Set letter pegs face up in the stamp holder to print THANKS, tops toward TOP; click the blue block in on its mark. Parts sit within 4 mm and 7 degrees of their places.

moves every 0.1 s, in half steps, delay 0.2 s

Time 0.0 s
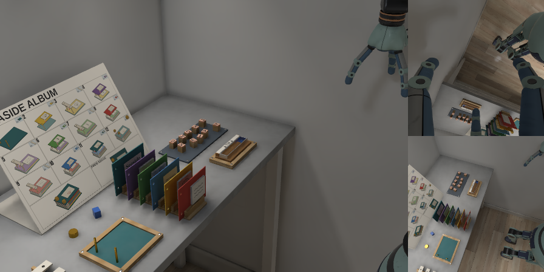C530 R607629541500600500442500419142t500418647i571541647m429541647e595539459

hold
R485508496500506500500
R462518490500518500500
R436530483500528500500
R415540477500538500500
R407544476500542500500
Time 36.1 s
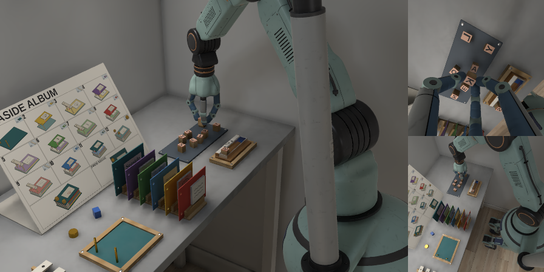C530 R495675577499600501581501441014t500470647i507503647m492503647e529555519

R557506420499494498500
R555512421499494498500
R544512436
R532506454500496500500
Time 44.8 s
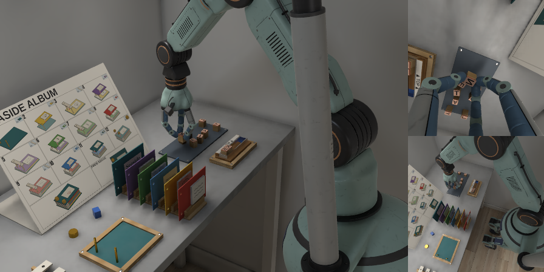C530 R477676565500600500424500565014t500471646i507504646m493504646e522557515

R608502485499488498500
R606512486499488498500
R584512489499490498500
R559508491499494498500
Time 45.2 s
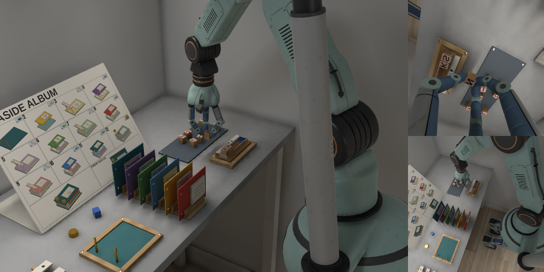C530 R497676562500600500419500558014t500471646i507503646m493504646e532549511

R531504496
R509502499
hold
hold
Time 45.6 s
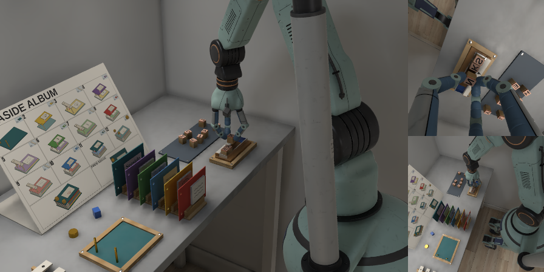C530 R508677560500600499417500555014t500471646i507503646m493504646e535548511

R500508500503500501500
R499518498504500502500
R499520498
R499516498501500502500
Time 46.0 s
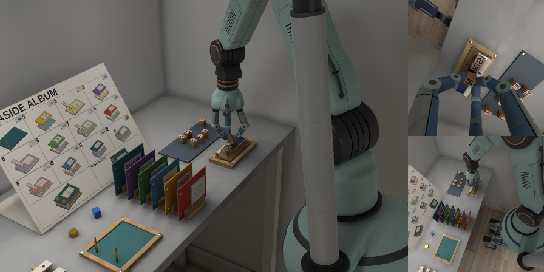C530 R508679560500600501417499555014t500471646i507503646m493504646e534549511

R500512500
R499512498
R498510497
R498510497
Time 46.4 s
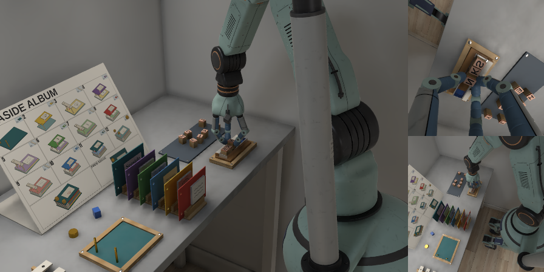C530 R508682560499600501417498555014t500471646i507503646m493504646e533550513

R498506497
R499504498
hold
hold
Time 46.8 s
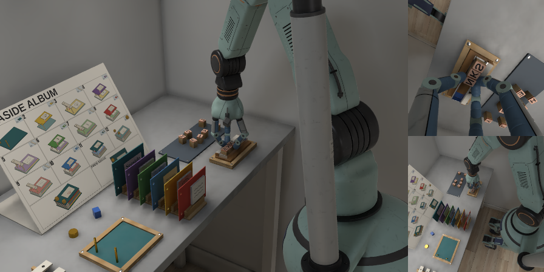C530 R508684559499600501417498555014t500471646i507503646m493504646e532550513

hold
Rt500496500i502501500m498501500
hold
Rt500496500
Rt500497500i502501500m498501500
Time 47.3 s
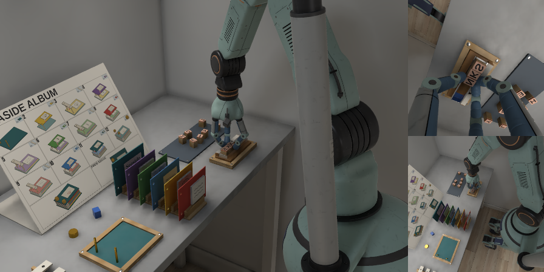C530 R508684559499600501417498555016t500469646i508504646m493504646e532550513

Ri502501500m498501500
Ri501501500
hold
Rt500499500
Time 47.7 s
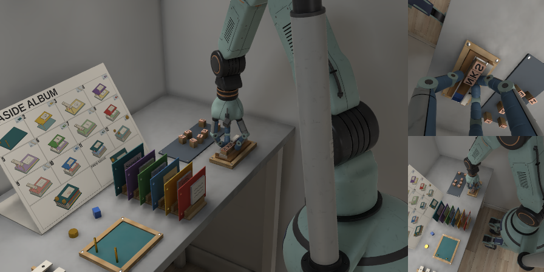C530 R508684559499600501417498555023t500465646i510505646m490506646e532550513

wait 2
R500484500
R497468502
R486468519500498500500
R471480539499496498500
R456490559499494498500
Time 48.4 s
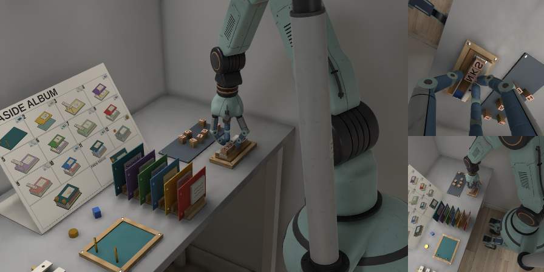C530 R507679560499600502417498555023t500464646i510505646m490506646e534549511

R447496572499492498500
R444504577498492501500
R445514576500492500500
R455522562500494500500
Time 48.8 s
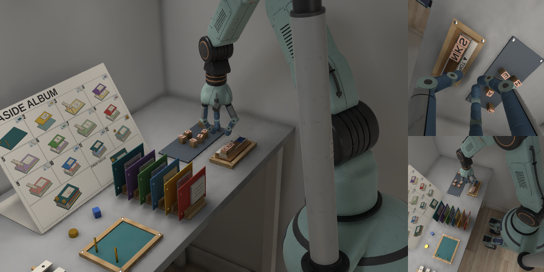C530 R498677573500600500414500551023t500464646i510505646m490506646e528556520

R469526543500496500500
R484518523
hold
hold
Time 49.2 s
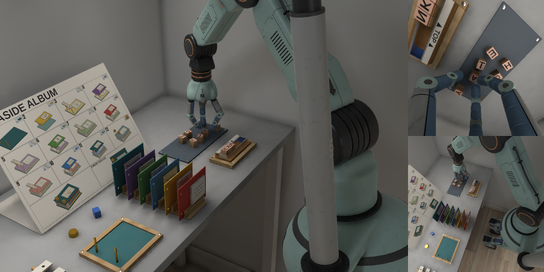C530 R489682586500600499412501547023t500464646i510505646m490506646e524564528

hold
R500510500
R498520501501502502500
R497524499
